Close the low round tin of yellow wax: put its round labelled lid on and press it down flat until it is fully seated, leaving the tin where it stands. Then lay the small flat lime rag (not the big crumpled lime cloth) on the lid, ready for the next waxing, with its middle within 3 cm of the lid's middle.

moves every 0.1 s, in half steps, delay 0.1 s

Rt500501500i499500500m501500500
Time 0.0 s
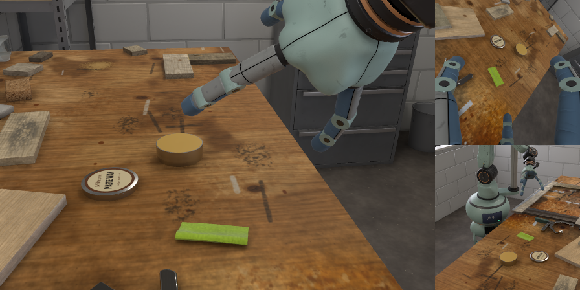C526 R512535354460562568584495555142t500418647i571541647m429541647e601442337

R496500505494506506500t500510500i493496500m507496500
R487500513484516515500t500509503i488493504m512493504
R478500524474530527500t500503500i497498500m503498500
R468502535464544536500t500501499i498499499m502499499
R460506545457554543500t500500498i501501498m499501498
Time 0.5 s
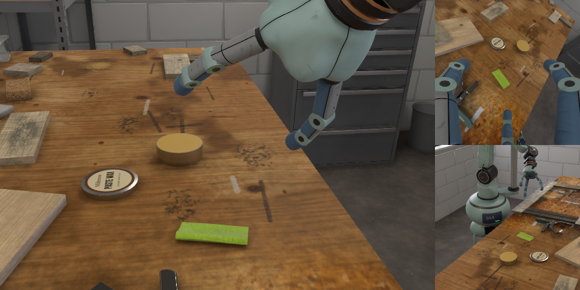C526 R509535358461566565591515539130t500426648i563536648m437536648e600442337

R453510553451564549500t500502499i499499499m501499499
R451512556451570549500t500505501i493496501m507496501
R451516556452572546500t500519502i476486502m524486502
R452520554453574545500t500507501i492495501m508495501
R453522553455576544500t500495498i507504498m493504498
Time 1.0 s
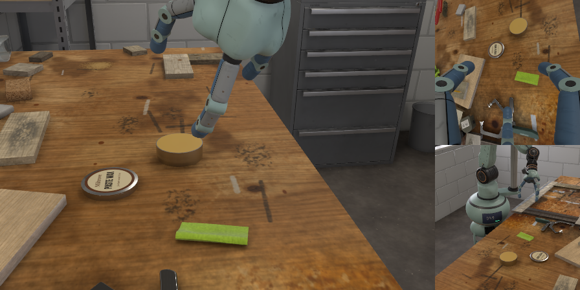C526 R496539372469578554575555463102t500438648i550529649m450529649e591444338

R453526553457578540500t500489498
R455530551458580538500
R457534550458582535500
R457536550459586532500
R455538549462588530500
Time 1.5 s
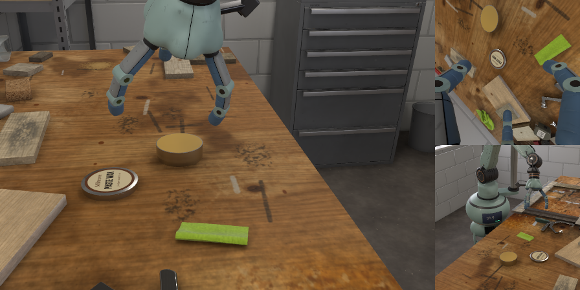C526 R482549388477589539492538408126t500429647i561535647m439535647e572452346

R457542548464588526500
R459544546465590523500
R460546545467592522500
R462548544469592518500
R463550541469592515500
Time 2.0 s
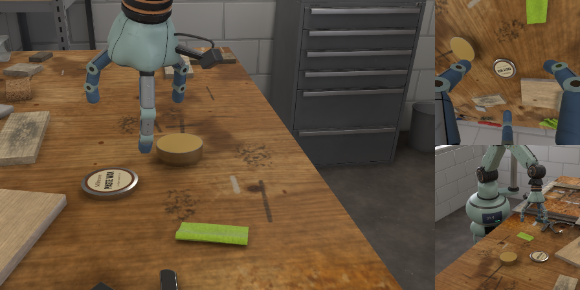C526 R471561400486596524417502444126t500429647i561535646m439535646e555466356

R463554541473594513500
R464556540475596509500
R467556537476596507500
R468560535476598504500
R468562531480590499500
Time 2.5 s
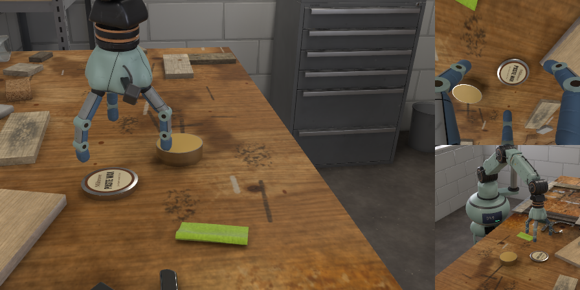C526 R463575409494599510403491524126t500429647i561535646m439535646e543484366

R471564529484576498500
R474558522490560499500
R481548518494542499500
R488536511496524498500
R492524506498510501500
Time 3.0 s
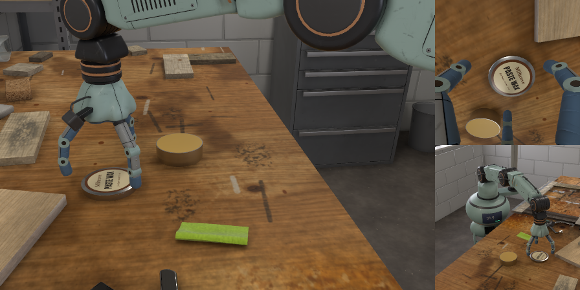C526 R456591415500600501433499574126t500429647i561535646m439535646e533515374

R495514503
R498504501
hold
hold
R500500500
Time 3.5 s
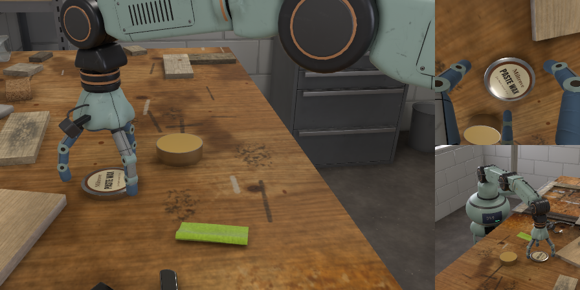C526 R456593415499600500435499576126t500429647i561535646m439535646e533521374

R501504502
R502508503
R502512503
R502512503
R501512502
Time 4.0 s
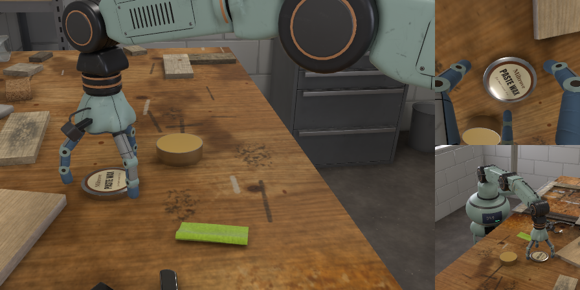C526 R456595416499600500435499576126t500429647i561535646m439535646e533522375

R500510500
R500510500
R500510500
R498512501
R498512501
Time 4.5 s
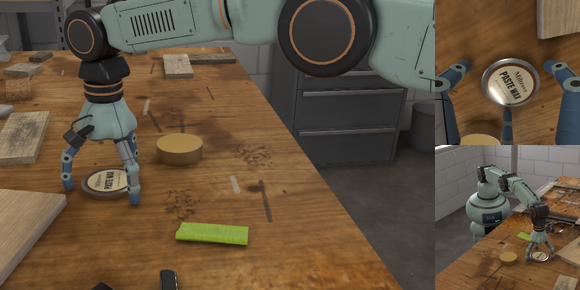C526 R456598416499600500435499576126t500429647i561535646m439535646e533523375

R500510500
R500500500
hold
hold
hold
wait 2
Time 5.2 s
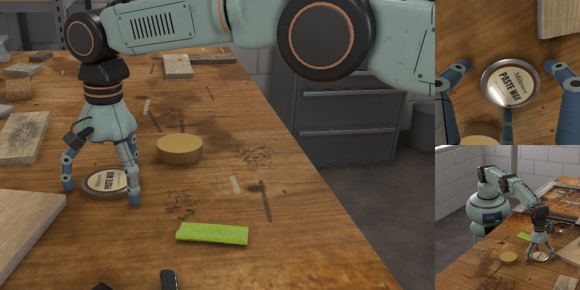C526 R456599416499600500435499576126t500428646i561535646m438536646e533524375

Rt500508500i495497500m505497500
R500502500
R500504500m505497500
Rt500503500i495497500m505497500
Ri495497500m506497500
R498506501i495497500
Rt500504501i495497501m506496501
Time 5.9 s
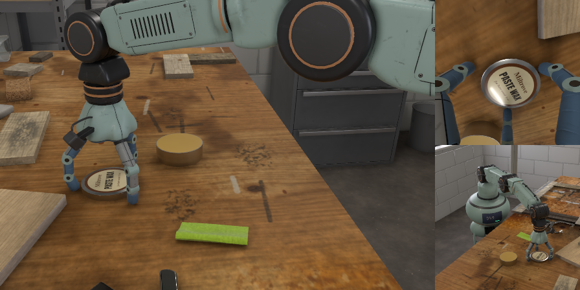C526 R456598416499600500435499576112t500435646i554531646m445532646e533524375

Ri495497501m506496501
R499508498t500505501m506496501
Rt500505500i496498500m506497501
Rt500505500i496498500
Rt500505500
Rt500501500i496497500
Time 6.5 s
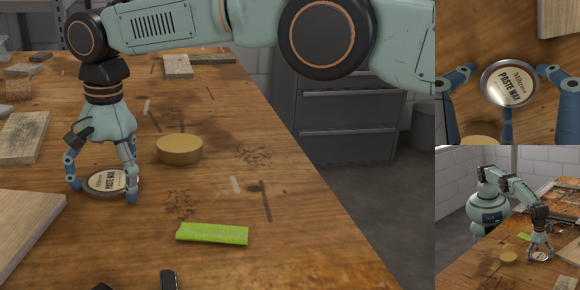C526 R456598416499600501435499576104t500438646i550529647m447530646e533524375

Ri495497500m501500500
Rt500499500
Ri495497500
hold
Ri495497500
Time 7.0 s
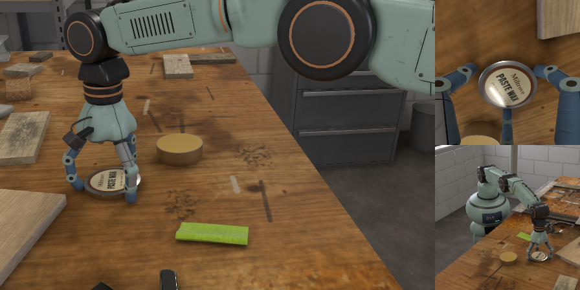C526 R456598416499600501435499576101t500439646i547527646m447530646e533524375

Ri495497500
hold
Ri495497500
hold
Ri495498500
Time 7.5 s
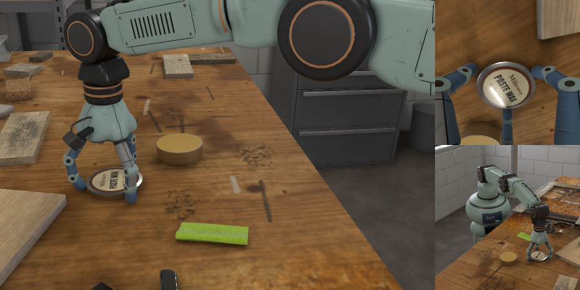C526 R456598416499600501435499576099t500438646i544525646m447530646e533524375

Rt500504501i498499501m504499501
R500508500499500498500t500514500i487493499m516492500
Rt500523499i476486495m527485498
R500506500t500525497i470483491m532482495
hold
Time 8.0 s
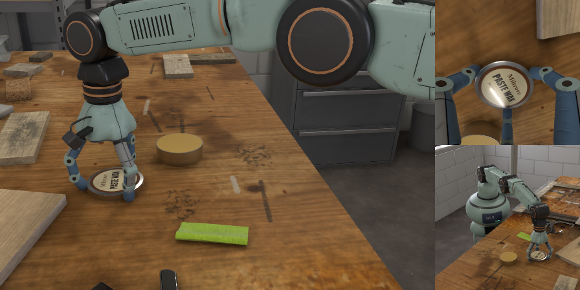C526 R456598416499600501435499576090t500444647i541523646m450528646e532526375

Ri472485492
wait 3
R506486501498504501500
R512466504499510503500
R525450517503520508500
R538448528505528511500
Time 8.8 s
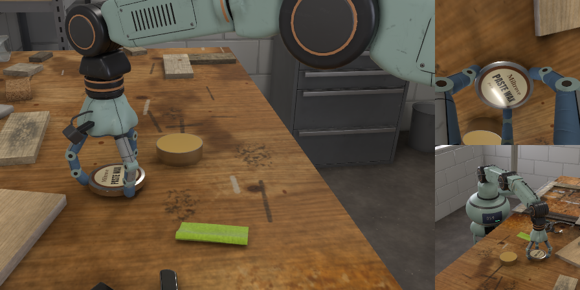C526 R457595417498600501438499578090t500445647i540523646m451528646e534518375

R549452537505532511500
R555464543504534509500
R556474549505534511500
R556484549505534511500
R559490550505534511500
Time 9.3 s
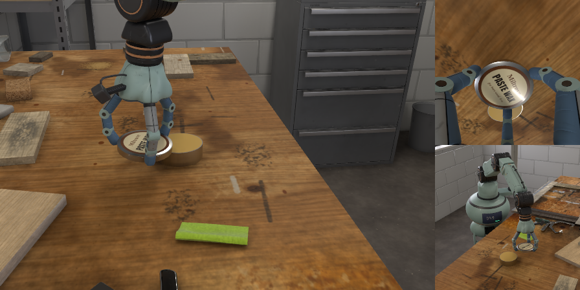C526 R470584427489599507464489593090t500445647i540523646m451528646e545492377

R558496551505532511500
R549500545503524508500
R539506537502516503500
R527512526501508502500
R517512515i472486492
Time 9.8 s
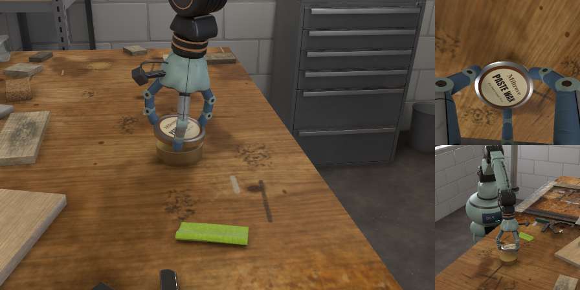C526 R484583440483598514490484598090t500445647i540523646m451528646e554483381

R510508508502500499500
hold
hold
hold
R491504508
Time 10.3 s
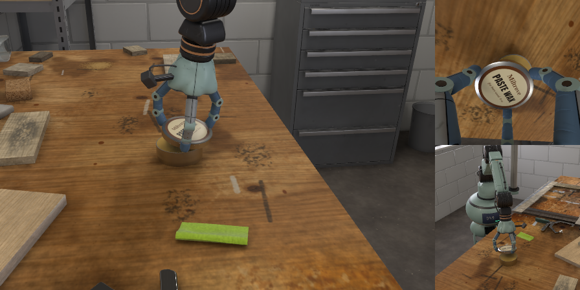C526 R486585442483597515491483598090t500445647i540523646m451528646e555483382

R482510517
R486516514
R493516507
R497514502
R495514503
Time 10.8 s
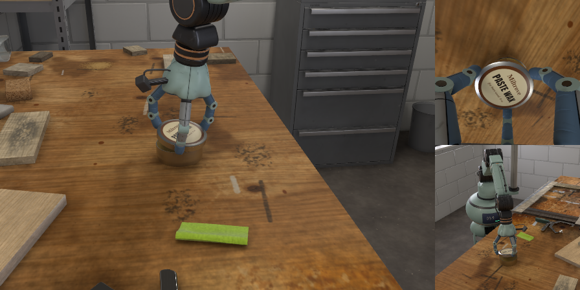C526 R483588445483597515491483598090t500445647i540523646m451528646e553488384

R494510506496500498500
R494506506494500494500
R494506506492500491500
R493508504488500486500
R492508506487500484500
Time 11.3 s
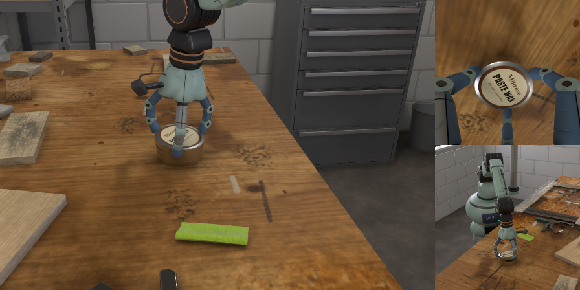C526 R482590446487599511490488599090t500445647i540523646m451528646e550494386

R493510504487500484500
R498508504489500488500
R498508501493500493500
hold
R502504499i471487492
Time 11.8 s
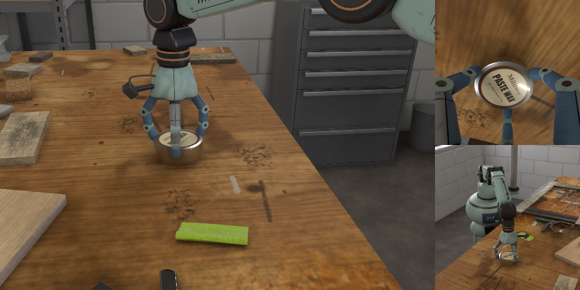C526 R481592447500600501490499599090t500445647i540523646m451528646e546512390

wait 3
Rt500511499i485493497m516491499
Rt500499500i500499500m501500500
Rt500498500i502501500m498501500
Rt500496500i503502500m497502500
Rt500495500i510506500m496503500
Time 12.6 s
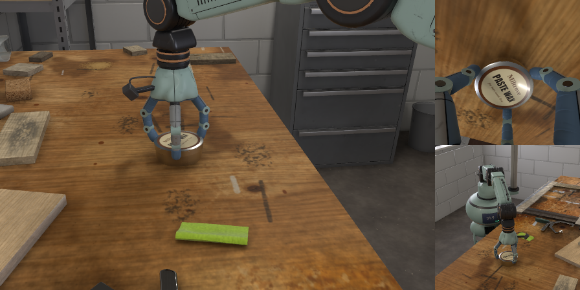C526 R481593447500600500490500599093t500443646i542524646m449529646e546512390

Ri510506500
Rt500500501i507504500m501500500
Rt500502500m503498500
R502496499
R505488497
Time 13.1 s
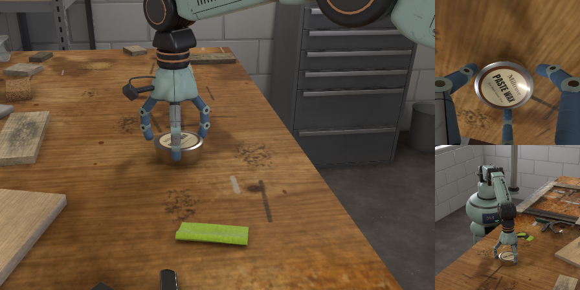C526 R481593447500600500490500599104t500440647i551530646m447531646e546512390

R508482497t500512500i489493500m510494500
R508478497m511494500
R504478499i489493500m511494500
R502488499t500504500i490494500m511494500
R500494500t500503500i496498500m504498500
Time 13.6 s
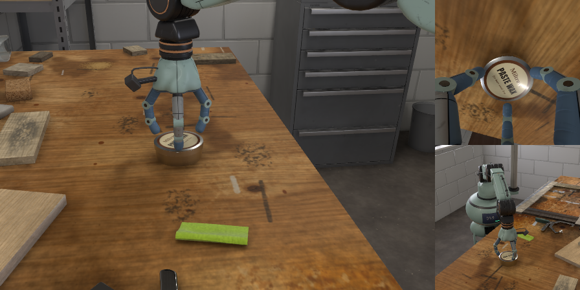C526 R483588446499600500490500599080t500452647i541524646m458524646e547507390

R500494500t500504500i496498500m504498500
Rt500505500i498499500m503498500
R500500500t500505500
R500504500i497498500m503498500
R500504500t500511498i486492497m514492497
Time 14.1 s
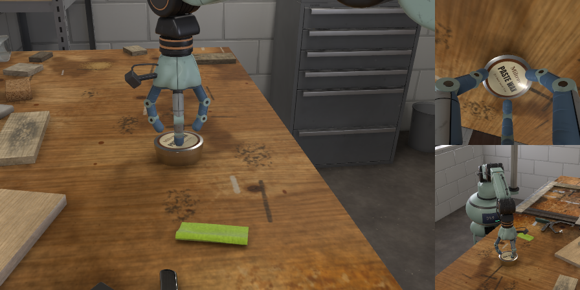C526 R483587446500600500490500599066t500458647i535520646m465520646e547507389

R500504500t500505499i494497499m506497499
Rt500499500i503502500m497502500
R500504500
R500504500i506503501m494503501
R500506500t500497501i504502501m496502501
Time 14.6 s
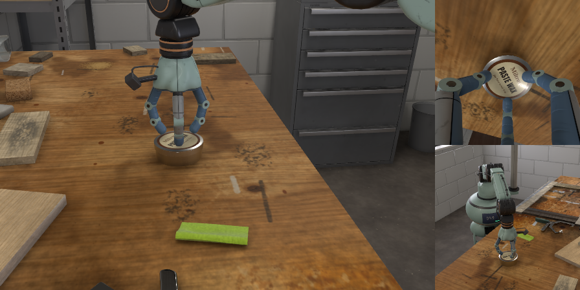C526 R483588446500600500490500599059t500462646i532519646m468519646e547507390

R500512500t500498500
R500518500
R500522500t500499500
R500532500i501501500
R500542500
